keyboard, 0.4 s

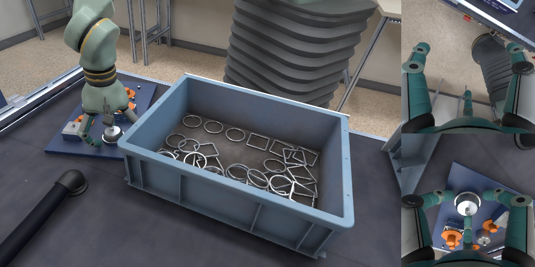R -178 416 458, -1 100 1, -98 -1 18, 59, tips 0 -37 139, 33 19 139, -33 19 139. L 704 65 608, 0 100 0, -83 0 -56, 142, tips 0 82 147, 71 -41 147, -71 -41 147. Base. Camera 443, 5 65 76, 100 -7 0

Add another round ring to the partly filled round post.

R> d1 r26 thumb 0 -2 1
